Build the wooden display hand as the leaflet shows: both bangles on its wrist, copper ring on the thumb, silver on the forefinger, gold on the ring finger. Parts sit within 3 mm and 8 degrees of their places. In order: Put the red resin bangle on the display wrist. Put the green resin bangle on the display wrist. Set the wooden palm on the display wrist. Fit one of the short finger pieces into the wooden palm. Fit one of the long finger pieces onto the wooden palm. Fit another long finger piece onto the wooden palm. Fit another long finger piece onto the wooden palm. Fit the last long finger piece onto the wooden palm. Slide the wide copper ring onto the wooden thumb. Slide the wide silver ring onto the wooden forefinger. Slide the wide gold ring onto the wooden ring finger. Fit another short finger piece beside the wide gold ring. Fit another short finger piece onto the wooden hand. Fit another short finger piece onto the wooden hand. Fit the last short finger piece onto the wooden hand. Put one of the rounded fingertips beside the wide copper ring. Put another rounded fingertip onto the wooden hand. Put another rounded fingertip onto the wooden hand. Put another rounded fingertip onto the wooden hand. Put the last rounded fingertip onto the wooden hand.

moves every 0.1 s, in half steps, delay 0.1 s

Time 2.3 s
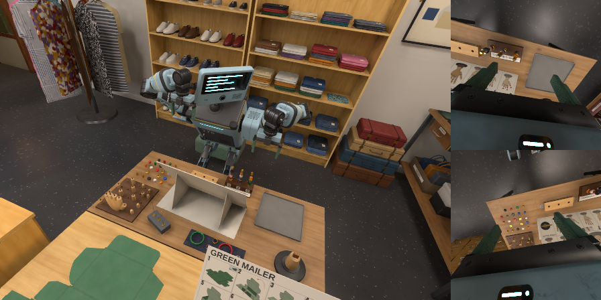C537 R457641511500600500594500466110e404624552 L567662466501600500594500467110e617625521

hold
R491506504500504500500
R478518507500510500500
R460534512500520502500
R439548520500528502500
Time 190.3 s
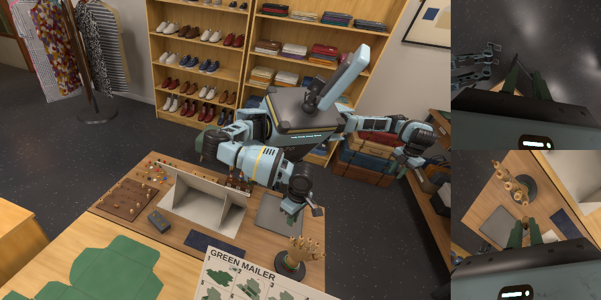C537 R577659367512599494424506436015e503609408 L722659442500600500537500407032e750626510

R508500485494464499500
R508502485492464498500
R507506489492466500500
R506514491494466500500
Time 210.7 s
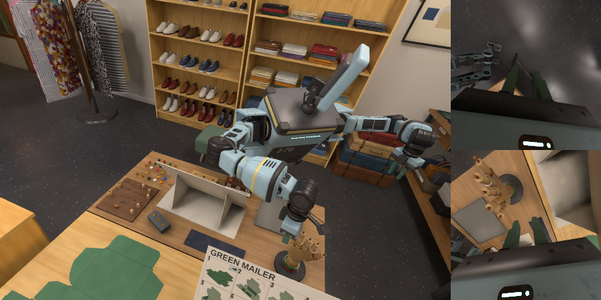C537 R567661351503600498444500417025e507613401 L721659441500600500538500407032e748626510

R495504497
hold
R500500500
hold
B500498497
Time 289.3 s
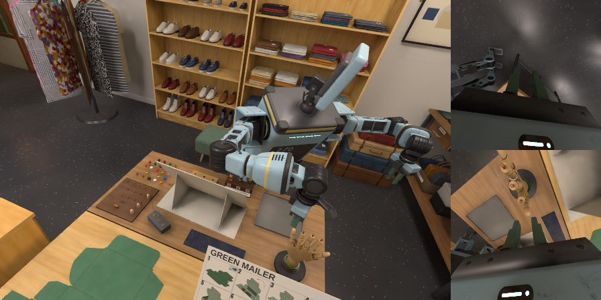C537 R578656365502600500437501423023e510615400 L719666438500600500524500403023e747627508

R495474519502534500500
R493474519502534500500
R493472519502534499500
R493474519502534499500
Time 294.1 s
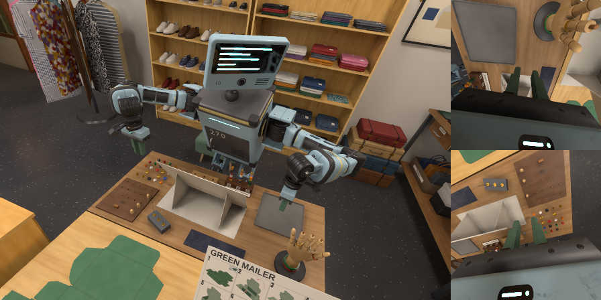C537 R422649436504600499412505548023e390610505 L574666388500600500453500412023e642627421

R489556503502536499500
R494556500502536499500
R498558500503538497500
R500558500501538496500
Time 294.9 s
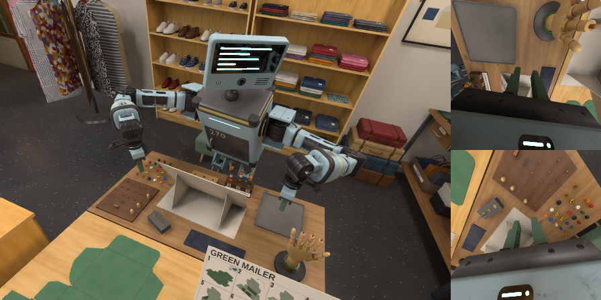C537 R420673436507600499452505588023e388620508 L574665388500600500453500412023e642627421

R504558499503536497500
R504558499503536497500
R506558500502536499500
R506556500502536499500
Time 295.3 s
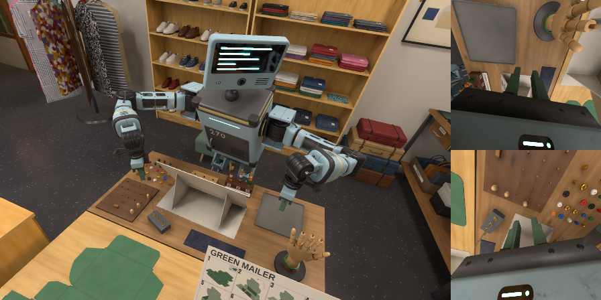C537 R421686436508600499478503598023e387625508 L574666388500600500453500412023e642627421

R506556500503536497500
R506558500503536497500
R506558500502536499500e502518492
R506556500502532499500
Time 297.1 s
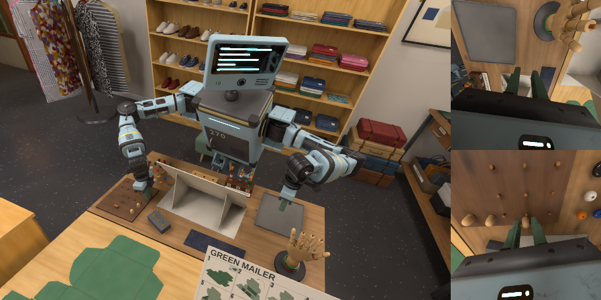C537 R423718435511599498517500599023e389639503 L574666388500600500453500412023e642628421

R500500500500500500477
hold
hold
hold
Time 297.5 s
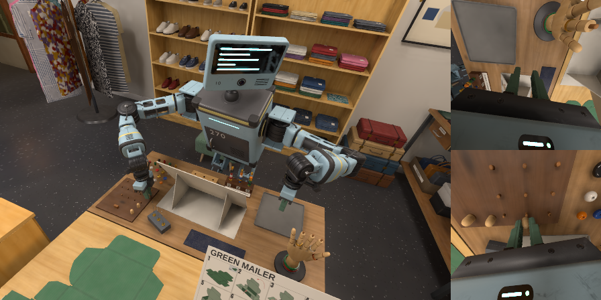C537 R423718435511599498517500599014e389639503 L574666388500600500453500412023e642628421

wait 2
R498480501
R496458501
R494438500
R492432500500496502500e496464507
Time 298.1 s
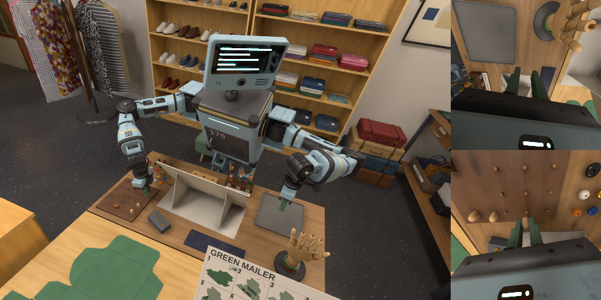C537 R423712435510599498517500599014e389637504 L574666388500600500453500412023e642628421

R495438497500482502500
R498450493500470502500
R498458493500464502500
R498456491497464503500
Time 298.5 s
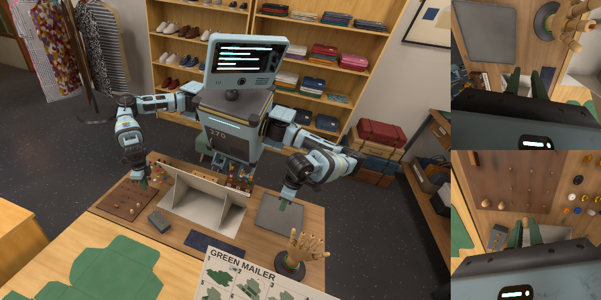C537 R422699434509600499502501600014e388631505 L574666388500600500453500412023e642627421

R501454490497464503500
R501454490498462501500
R499456489500462502500
R499458489500464502500
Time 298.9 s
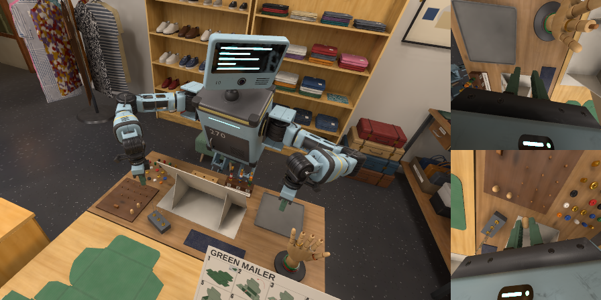C537 R422689432508600499473503596014e389627504 L574666388500600500453500412023e642627421

R499456489498464501500
R501454490498464501500
R501456490499464504500e507472487
R499456489499464504500e507474487
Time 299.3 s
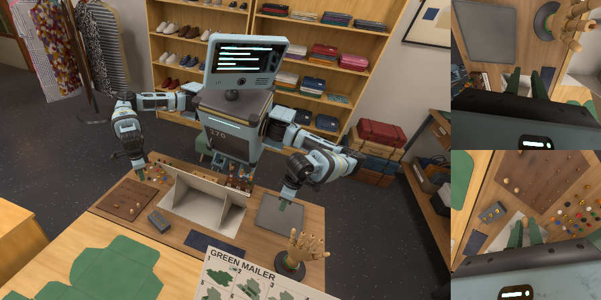C537 R422680430506600500448503585014e390623502 L574666388500600500453500412023e642627421

R499456489500462502500
R501456490500462500500
R499454489500464502500
R499456489500464502500
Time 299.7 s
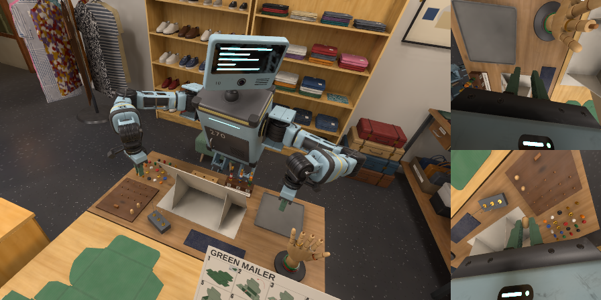C537 R421670428505600501426503567014e391619499 L574666388500600500453500412023e642627421

R501456488500464502500
R501456490500464502500
R499456489500464502500
R499454489500462502500
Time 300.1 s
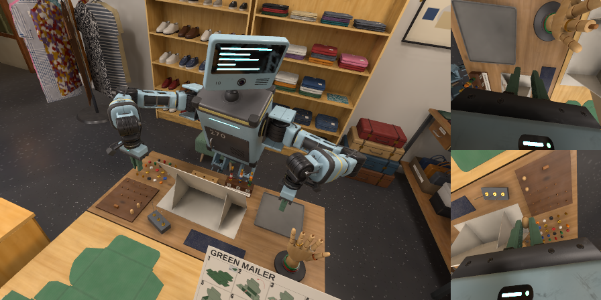C537 R421660426503600502410502545014e393615497 L574666388500600500453500412023e642627421

R501456490502462500500
R501458490502464500500
R501460490500466502500
R498464491500472502500
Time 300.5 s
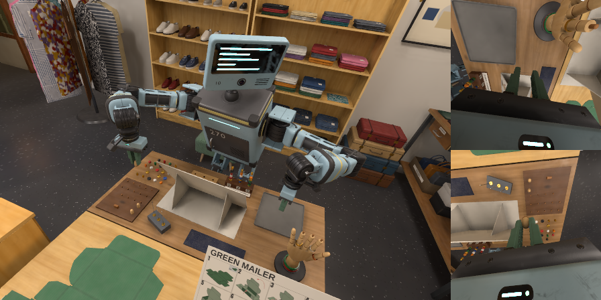C537 R421650423501600503402501518014e396611493 L574666388500600500453500412023e642627421

R500480494500484500500
R500494498500494500500
R500500500
hold
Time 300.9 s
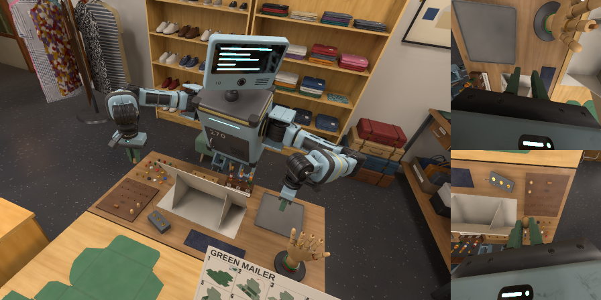C537 R421647422500600503400500507014e397609492 L574666388500600500453500412023e642627421

hold
B500502503
B500506509
B501511515
B501515521
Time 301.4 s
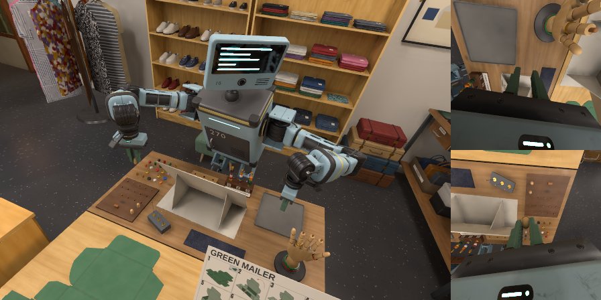C537 R423647421501600503400500506014e398609490 L576665388500600500454500411023e644627422

B501519526
B500522532
B500525536
B501528541
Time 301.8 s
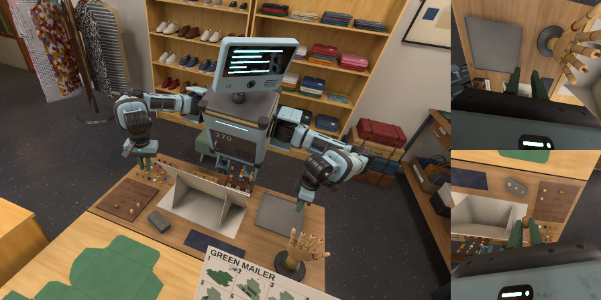C537 R438647409500600503400500498014e408609476 L593666388500600500461500408023e658627427

B501531545
B501534548
B500536550
B500537552
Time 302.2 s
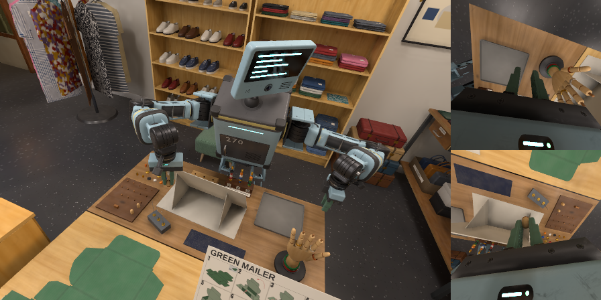C537 R465647392500600503401500485014e426609454 L622666392500600500474500404023e681627439

B500537554
B501537555
B501538554
B500538553
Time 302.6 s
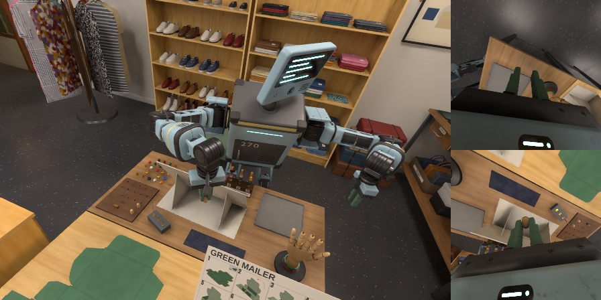C537 R501647376499600503405500469014e453609431 L656666401500600500490500401023e706627458

B500536552
B500534550
B501532547
B501530543
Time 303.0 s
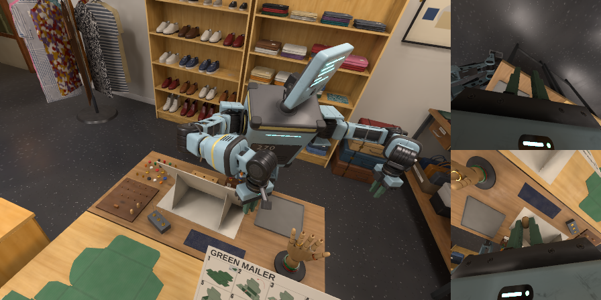C537 R539647367499600503411500455014e482609413 L688666416499600500506500400023e728627480

B501528539
B500525535
B500521530
B501516524
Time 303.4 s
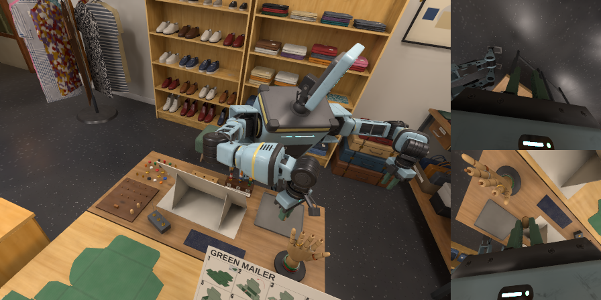C537 R568647363498600503417500444014e506609403 L710666430499600500518500402023e742627499

B501512518
B501508512
B500505506
hold
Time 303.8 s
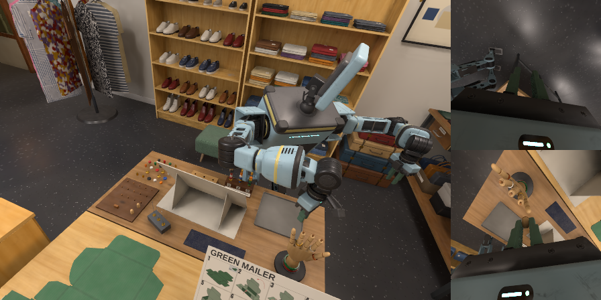C537 R582647363498600502420500439014e518609399 L719666438500600500523500403023e748627508

hold
hold
hold
hold
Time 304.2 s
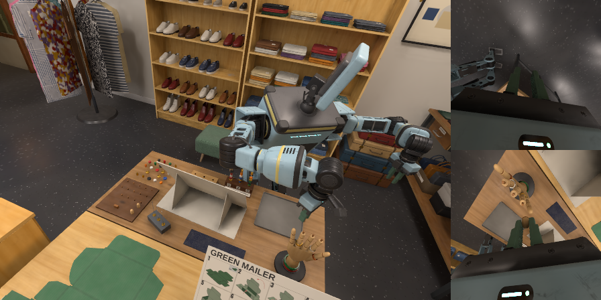C537 R582647363498600502421500439014e518609399 L720666439500600500524500403023e748627509

hold
hold
hold
R505500495500484500500
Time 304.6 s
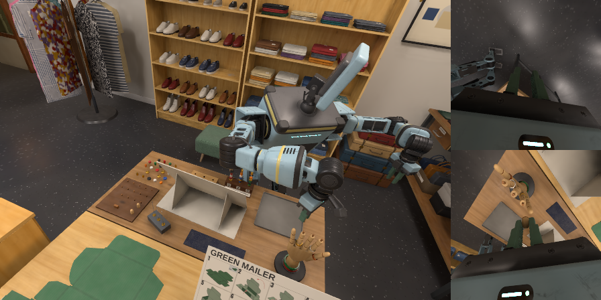C537 R583647363498600502421500439014e518609399 L720666439500600500524500403023e748627509

R511500490500470502500
R514502487500464502500
R516504487502464500500
R511510490502464500500
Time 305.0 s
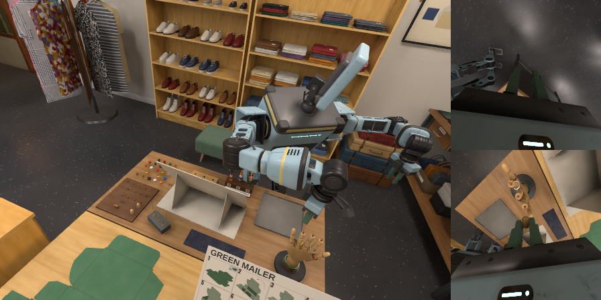C537 R585647361497600502436500424014e521609398 L720666439500600500524500403023e748627509

R506516493500464502500
R501520496500472502500
R500522500500482500500
R500516500500492500500
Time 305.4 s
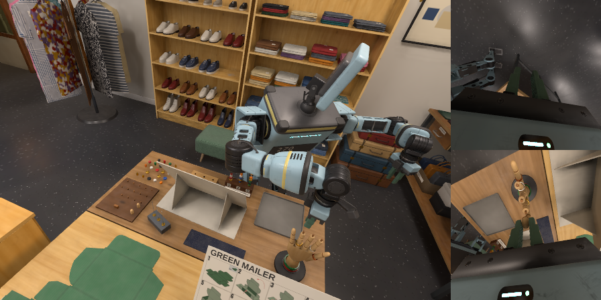C537 R586650360495600502455499411014e524611397 L720666439500600500524500403023e748627509

hold
hold
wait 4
R498510501
R496520501
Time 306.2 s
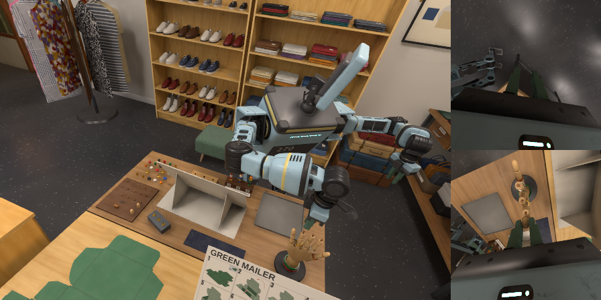C537 R586652360495600502457499410014e523612397 L720666439500600500524500403023e748627509

R498526500
R500524498
R502520500
R502518500
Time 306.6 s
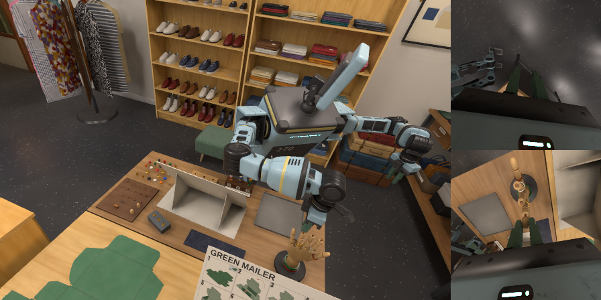C537 R586657360495600502457499410014e522615397 L720666439500600500524500403023e748627509

R500518500
R500518500
R500512500
hold
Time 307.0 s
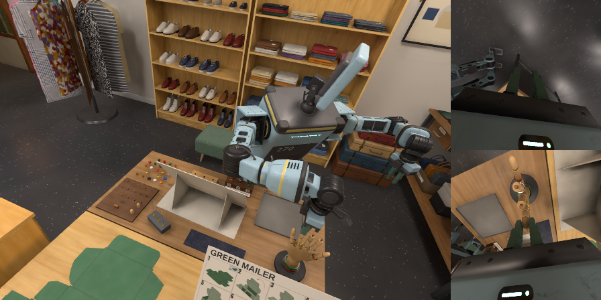C537 R586660360495600501457499410014e522617396 L720666439500600500524500403023e748627509

hold
hold
R500500500
hold
hold
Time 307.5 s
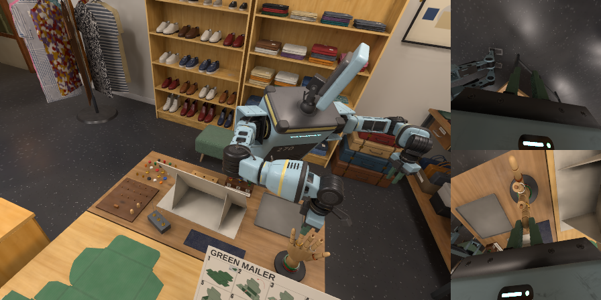C537 R586660360495600501457499410014e522617396 L720666439500600500524500403023e748627509

hold
R500502500500500500510
R500502498500500500509
hold
hold
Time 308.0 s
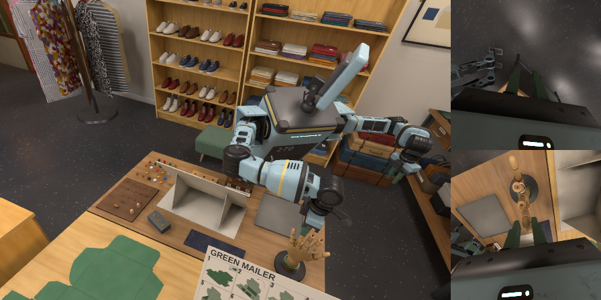C537 R586661360495600502457499410024e522617396 L720666439500600500524500403023e748627509

hold
hold
R500484500
R500466500
R499446498500502500500
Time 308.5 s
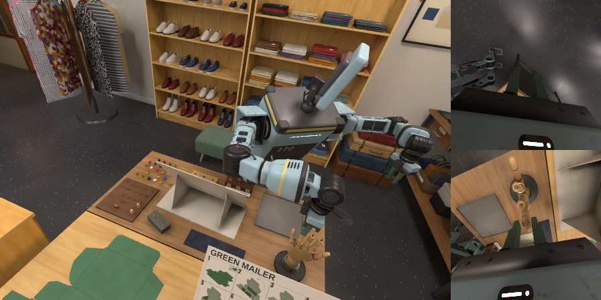C537 R586658360495600502457499410023e522616396 L720666439500600500524500403023e748627509

R495434497500506498500
R492442498499506498500e498464508
R490458498498504500500e495460511 Le500500500
R492478498500502500500e498472508
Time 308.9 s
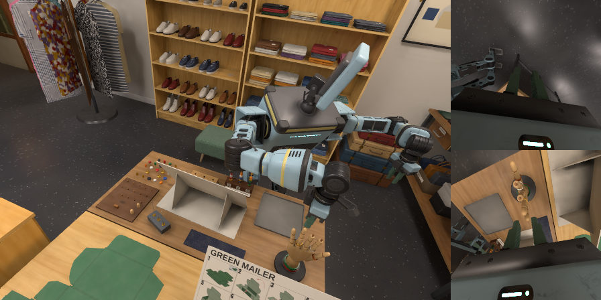C537 R585646359497600501454499411023e523610398 L720665439500600500524500403023e748627509

R499494498e501490502
hold
R500500500
hold
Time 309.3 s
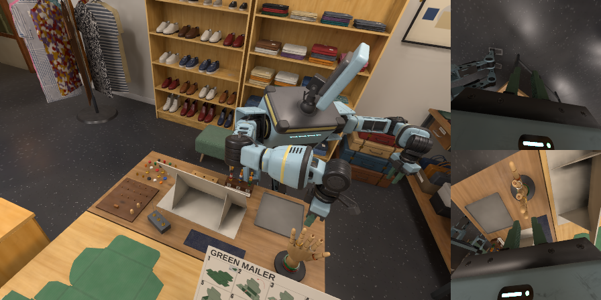C537 R584644359497600501453500412023e523606398 L720666439500600500524500403023e748628509

B500498497
B500494492
B499490487
B499486481
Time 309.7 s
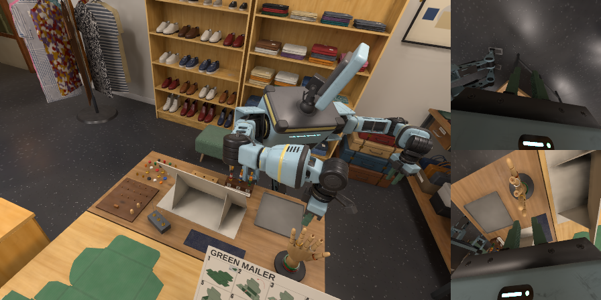C537 R581644359496600501452499412023e520606399 L718666437499600500522500402023e747627507

B498482476
B498478471
B498475467
B498472463
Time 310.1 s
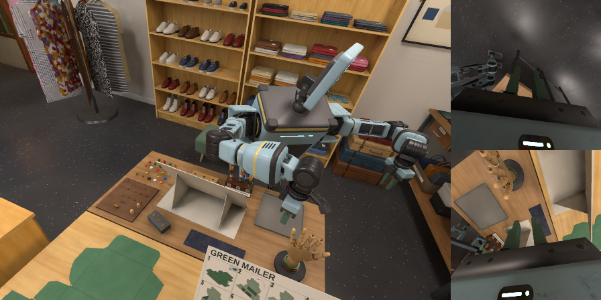C537 R561644360497600502445499416023e506606404 L704666427500600500514500401023e739628496

B497469459
B497467456
B496466453
B496464451
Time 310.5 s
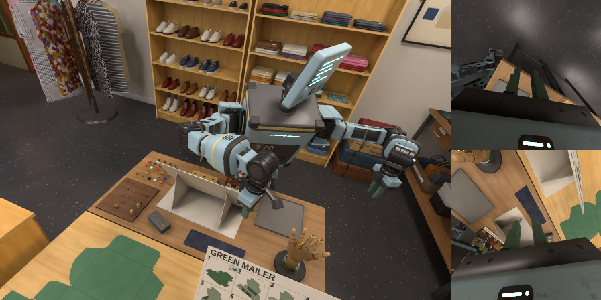C537 R529644364497600502435500424023e481606414 L679666412500600500502500400023e724628477

B496463450
B496462449
B496462449
B496462449
